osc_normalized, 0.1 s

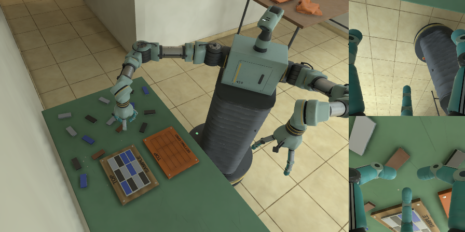R 440 -552 846, 0 0 -100, 10 99 0, 36, tips 0 -27 132, 22 13 132, -22 13 132. L 533 129 1077, 0 0 -100, 0 -100 0, 142, tips 0 82 147, 71 -41 147, -71 -41 147. Base. Camera 1123 -160 1830, -64 -13 -76, -29 95 8

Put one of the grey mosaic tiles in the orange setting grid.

[-0.023, -0.099, -0.005, 0.000, 0.001, -0.029, 0.37, 0.000, 0.000, 0.000, 0.000, 0.000, 0.000, 0.000, 0.000, 0.000, 0.000, 0.000, 0.000, 0.000, 0.000, 0.000, -1.00, 0.000, 0.000, 0.000, 0.000, 0.000, 0.000, 0.000, 0.000, 0.000, 0.000, 0.000, 0.000]
